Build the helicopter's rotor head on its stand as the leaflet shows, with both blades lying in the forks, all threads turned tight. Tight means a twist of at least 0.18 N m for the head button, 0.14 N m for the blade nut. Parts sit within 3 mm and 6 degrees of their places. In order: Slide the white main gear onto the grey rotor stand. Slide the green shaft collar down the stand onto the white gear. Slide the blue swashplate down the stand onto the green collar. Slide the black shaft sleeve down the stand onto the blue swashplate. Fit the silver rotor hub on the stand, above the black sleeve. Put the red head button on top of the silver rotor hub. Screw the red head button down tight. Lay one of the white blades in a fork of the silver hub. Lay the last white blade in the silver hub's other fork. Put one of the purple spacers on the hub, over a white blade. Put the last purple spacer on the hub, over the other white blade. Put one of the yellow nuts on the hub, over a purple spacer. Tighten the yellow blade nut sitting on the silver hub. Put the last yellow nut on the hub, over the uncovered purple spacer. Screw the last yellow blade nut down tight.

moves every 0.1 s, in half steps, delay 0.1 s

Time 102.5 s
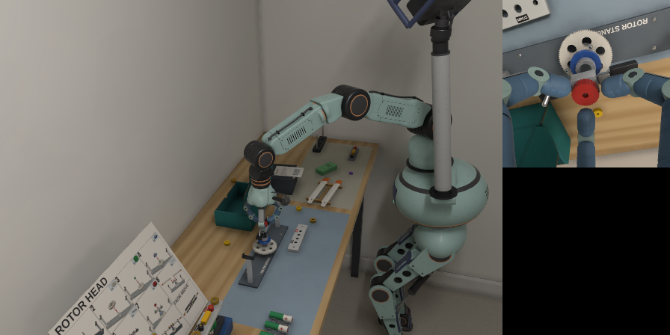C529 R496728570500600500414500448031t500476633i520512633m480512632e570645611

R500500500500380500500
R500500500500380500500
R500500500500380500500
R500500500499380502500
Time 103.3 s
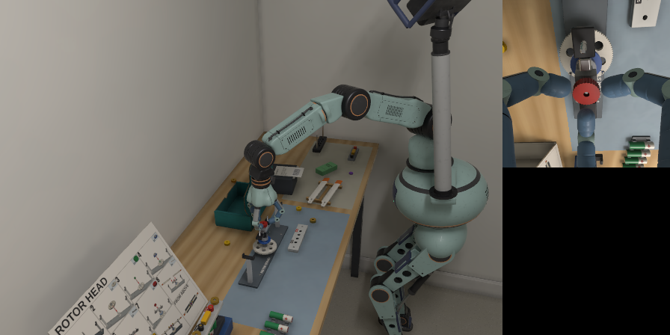C529 R496728570500600500569500428031t500476633i520512633m480512632e570645611

R500502500500380500500t500505500i496497500m504498500
R500502500500380500500
R500502500500406500500t500505500i495497500m504498500
R500502500500456500500t500504500i495497500m504498500
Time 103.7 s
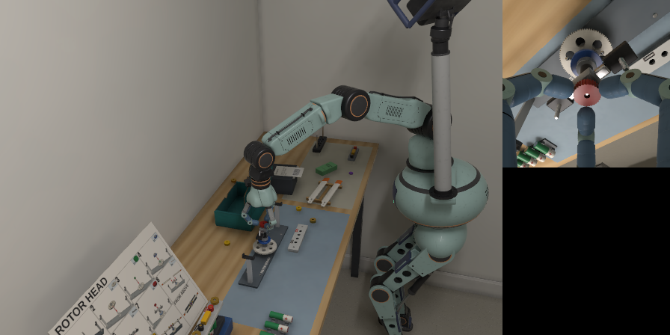C529 R496729570500600500598500519024t500480633i517510633m483510632e570646611

Rt500503500i500500499m504498500
Rt500499499i498498498m501499499
Rt500501498i495497496m504498497
R500502500500528500500i494496497
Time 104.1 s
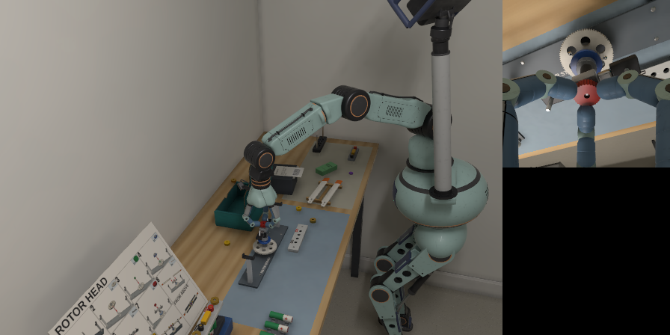C529 R496729570500600500595500530021t500482633i516510633m484509633e570646611

R500500500498574499500i495497498
R498502499498608499500
R498502499500616500500
R498502499501618498500
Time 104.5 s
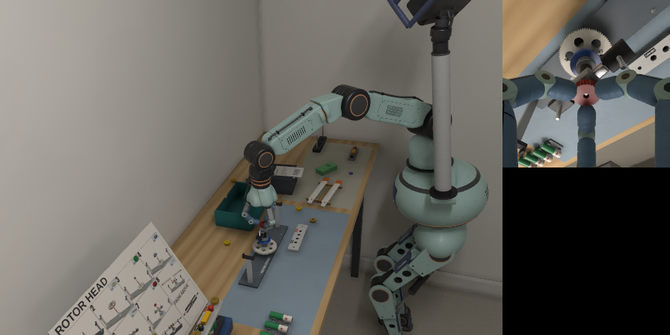C529 R496729570500600499598500482020t500482632i516508632m485509632e570645611

R498502499501620498500m503497498
R498502499500620500500
R498504499500618500500
R498504499501618498500
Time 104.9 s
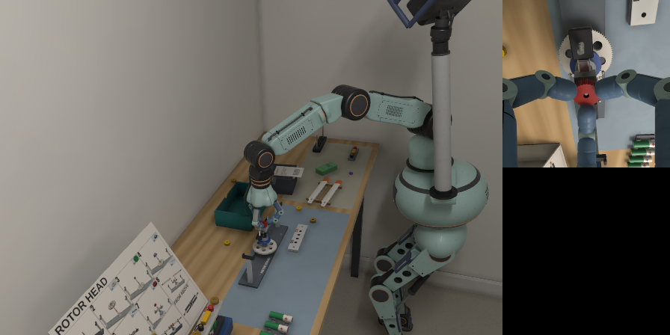C529 R496729570500600499548500412020t500482632i516508632m485509632e570645611

R498504499501620498500
R500504500501620498500
R500502500501618498500
R500504500501620498500
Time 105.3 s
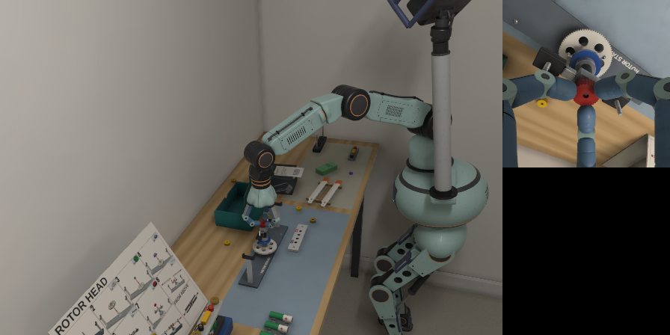C529 R496729570500600500463500407020t500481632i516508632m485509632e570645611

R500504500500620500500
R500504500500618500500
R500504500501616498500
R500504500501618498500
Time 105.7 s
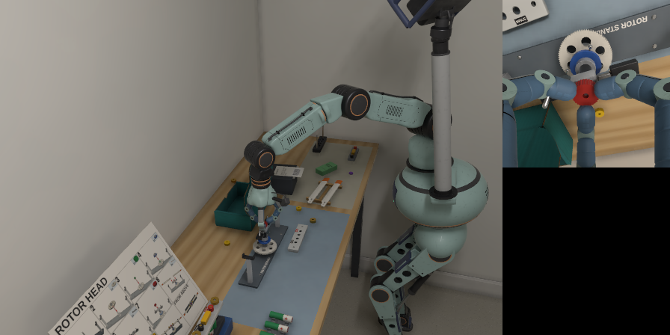C529 R496729570500600499404500471020t500481632i516508632m485509632e570645611

R500504500501618498500i495500498m503497498
R501504498500618500500
R501504498500618500500
R501504498501620498500
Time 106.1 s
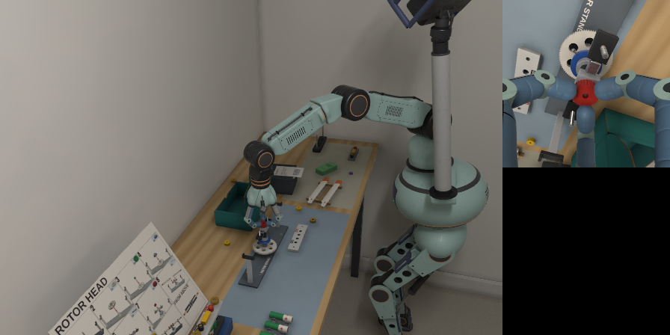C529 R496729570500600499417500556020t500481632i515508632m484508632e570645611

R500504500501618498500i496499498
R501504498501616498500
R501504498500618500500i496498498
R501504498500618500500m504497498
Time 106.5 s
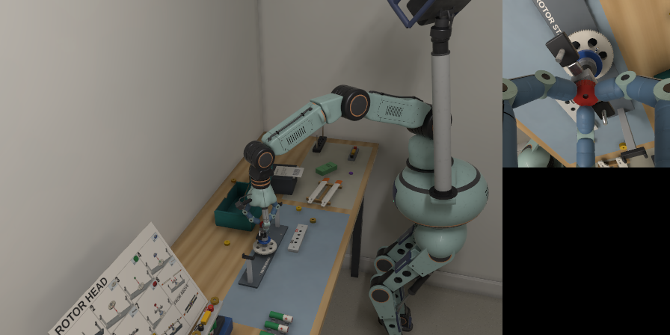C529 R496729570500600499492501600020t500482632i515509632m484509632e570646611

R501504498501618498500t500502499m505496497
R499504497501594498500t500501500i498499499m502498499
R499504497500554500500t500501500i499500500m499500500
R499504497500494500500t500498500i502501500m498501500
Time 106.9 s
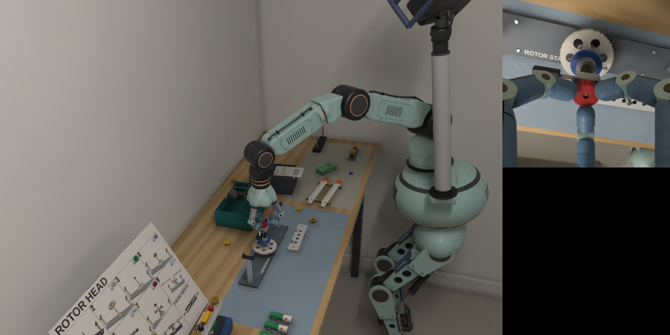C529 R496729571500600499567500574020t500482631i515509632m484509632e570645611

R501504498500432500500t500495500i504502500m496502500
R501502498500392500500
R500498500499380502500i502501500m498501500
R500496500499380502500
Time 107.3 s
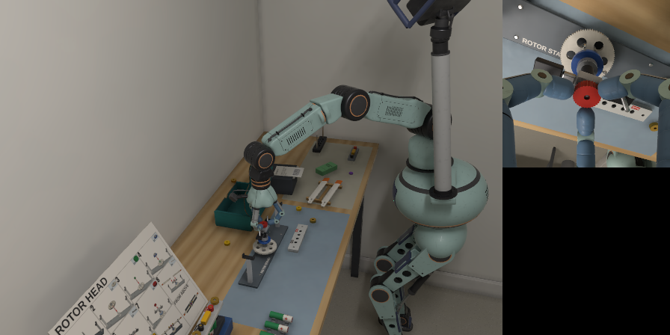C529 R496729570500600500536500593027t500478631i518511632m481510632e570646611

R500498500499380502500i501501500
R498498499500378500500m500501500
R500498500500380500500t500500501m499501501
R500500500500382500500i501500500
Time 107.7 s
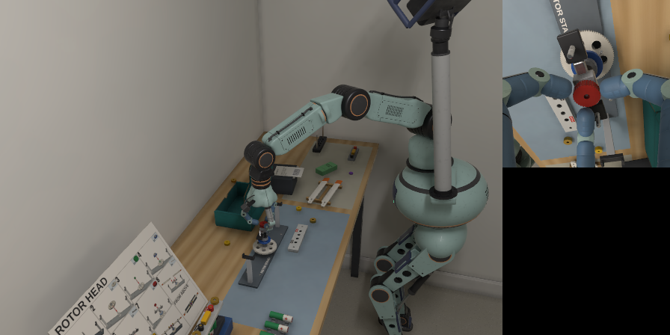C529 R496729570500600500448500585029t500477631i519512632m480511632e570645611

R500500500499380502500
R500500500499380502500
R500500500500382500500
R500500500500382500500
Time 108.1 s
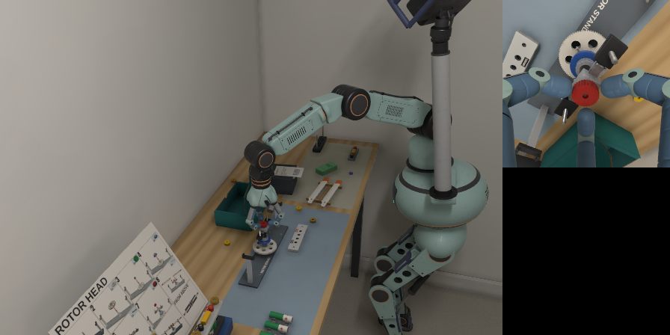C529 R496729570499600500401500512030t500477632i520512632m480512633e570645611

R500500500500380500500
R500500500500380500500t500499500
R500500500500382500500
R500500500500382500500
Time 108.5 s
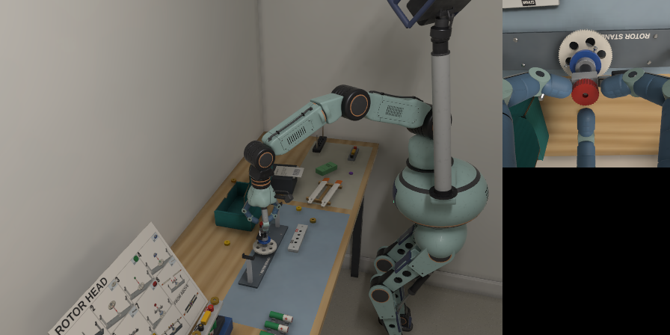C529 R496729570500600500428500430030t500477632i520512632m480512633e570645611

R500500500499380502500
R500500500497382501500
R500500500500380500500
R500500500500380500500
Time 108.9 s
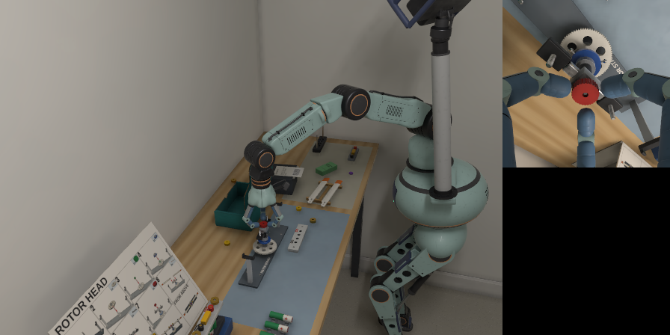C529 R496729570500600499510499400031t500476632i520512632m480512633e570645611

R500500500499378502500
R500500500499380502500
R500502500500380500500
R500504500500380500500t500505500i496498500m504498500
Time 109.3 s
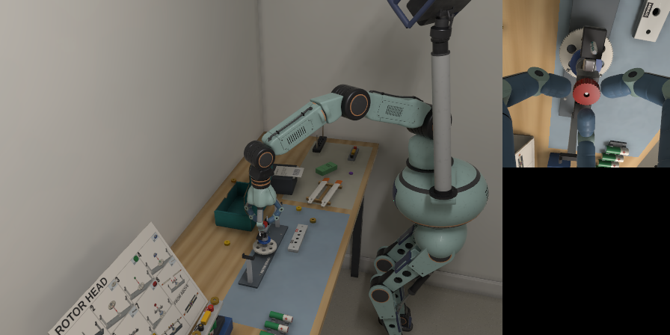C529 R496729570500600499584500445031t500476632i520512632m480512633e570645611

R500504500499382502500
R500502500499406502500t500505500i496498500m505498500
R500500500500454500500t500504500i496498500m505497500
R498502499500488500500i501499500m504497500
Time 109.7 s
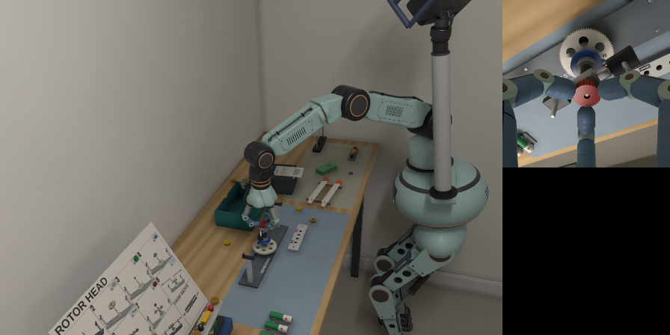C529 R496729570500600500597500525023t500481632i516511632m483510633e570645611

Rt500499500i500499500m501499499
Rt500500499i497497498m504498497
R500504500500512500500t500501498i495496497m504497496
R499502502500556500500
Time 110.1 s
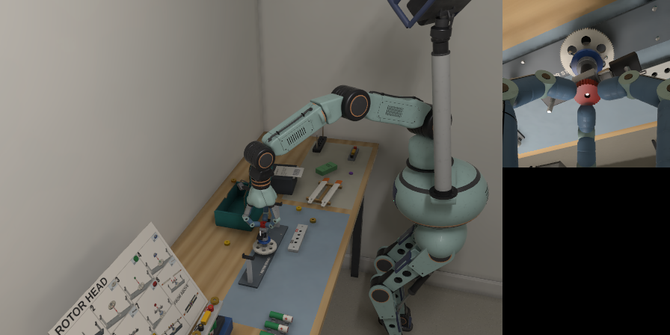C529 R496729570500600500595500530021t500481632i517510632m485509633e570646611

R498502499500600500500m504498498
R498502499501616498500i496499498
R498502499501622498500
R500502500500620500500m503497498
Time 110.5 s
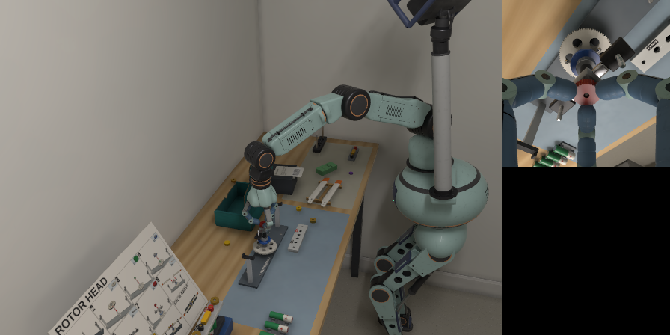C529 R496729570500600500595500470020t500482631i516509632m485509632e570646611

R500502500500618500500i495499498
R500502500501618498500
R500502500501620498500
R500502500501620498500
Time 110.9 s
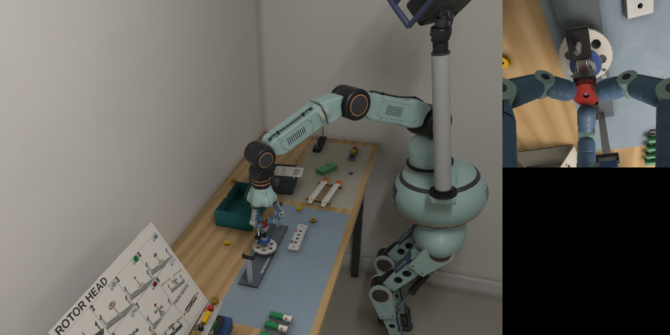C529 R496729570500600500536500407020t500481631i516509632m485509632e570645611

R500502500500618500500
R500502500500620500500
R500502500501620498500
R500502500501620498500
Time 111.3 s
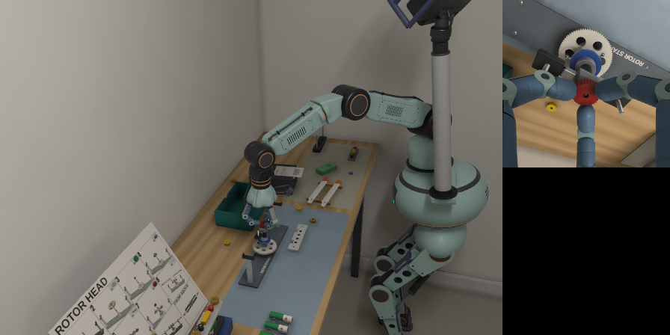C529 R496729570500600500449499414020t500481632i516509632m485508632e570645611

R500502500500618500500t500503499i495499497m505497497
R501502498500622500500t500504499i494498497m506496497
R501502498501622498500
R501502498501620498500t500505498i492497496m507495495
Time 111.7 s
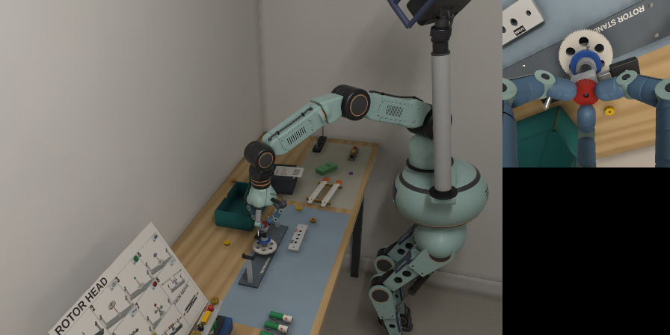C529 R496729571500600500401500487020t500481632i516509632m485509632e570645611

R501504498500620500500t500505497m507493494
R501504498500620500500t500506497i491497495m508492494
R501504498500620500500
R501504498501620498500t500507496i490497494m509490493
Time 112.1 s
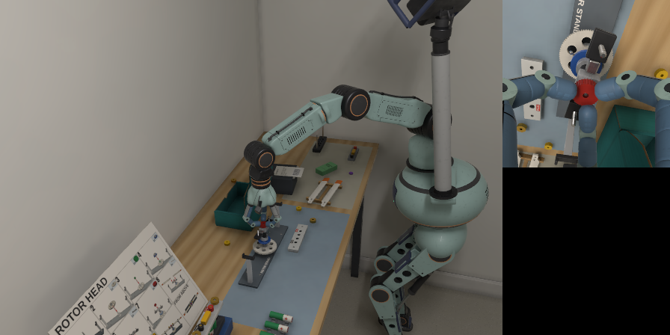C529 R496729571500600500428500569020t500482632i515509632m486510632e570645611

R499504497501622498500i489497493m509489492
R499504497500620500500i488497493m510489492
R499504497500618500500t500508495i487496492m511488491
R499504497501620498500
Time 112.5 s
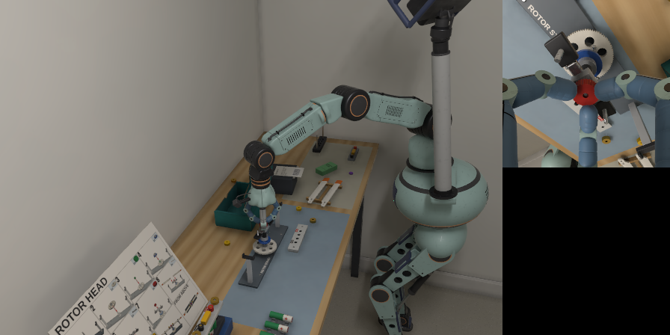C529 R496729571500600500509500600020t500482632i515508631m486511632e570645611

R499504497501608498500t500509494i486496491m510485489
R499504497502566501500t500510494i485496491m509482489
Rm509480488
R500504496500504500500t500511493i485496490m508478488
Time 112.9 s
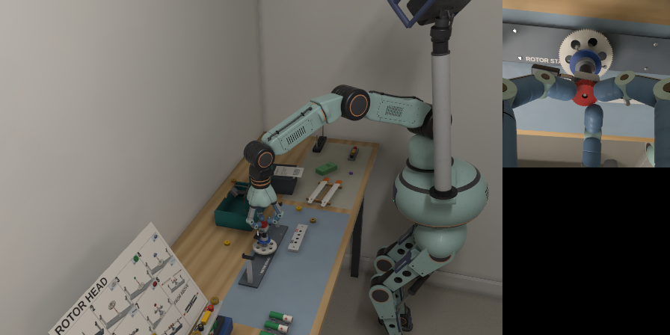C529 R496729571500600500573500568020t500481632i515508631m489515632e570645611

R498502499500500500500t500512493i484496490m509477487
hold
Rt500513492i483496489m510476485
R499502497t500514491i483495488m510475484
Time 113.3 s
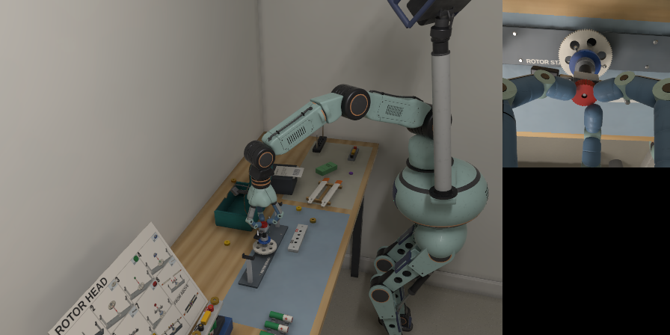C529 R496729571500600500574500568020t500481632i514508631m489515632e570645611

hold
Rt500512492i486495490m512480485
R499500497t500505497i494498496m506492495
R499498497t500499500i501500500m499500500
R499492497t500497500i502501500m497501500
R498486499t500495500i504503500m495502500
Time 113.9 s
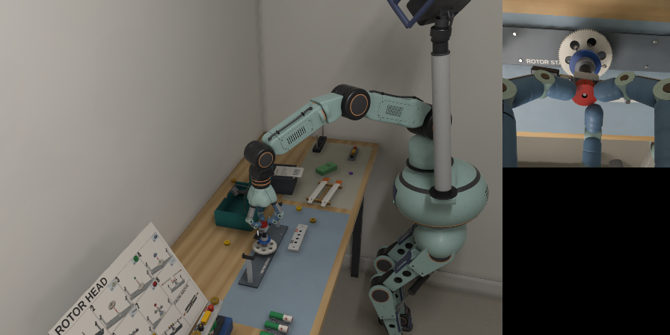C529 R496729571500600500574500567020t500481632i514508632m489515632e570645611

R504474506500488500500t500496500i504503500m495502500
R511464517500472500500i504502500m495499500
R522466534500452500500t500496501i506503501m493499501
R533476550500434500500m494498501
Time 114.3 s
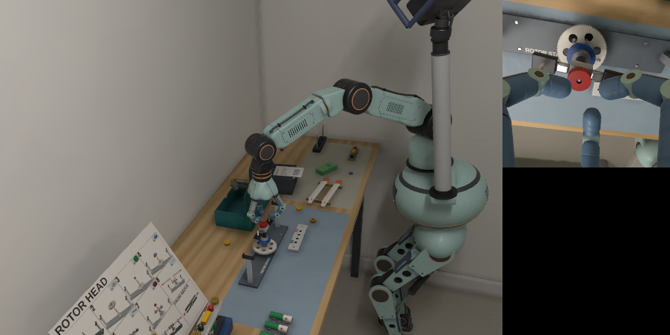C529 R498723573500600500564500577030t500476632i519511632m483515632e571641613

R541488562500416500500m495499500
R544496565500404500500t500499500
R543502567500396500500
R540506564500392500500
